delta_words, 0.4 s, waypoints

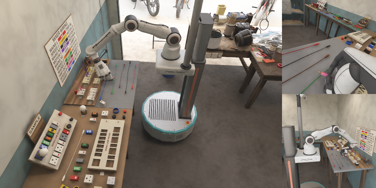R -270 1112 1298, 28 95 13, 42 -1 -91, 0, tips 24 53 154, 26 77 156, 9 63 91, -14 59 82, -31 59 74. Base. Camera 1132, 0 71 71, 100 0 0

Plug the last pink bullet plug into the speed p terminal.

R left 1 down 20 tipaway 0t501504499i500497499m500500500r500500500l501500500 B500500500
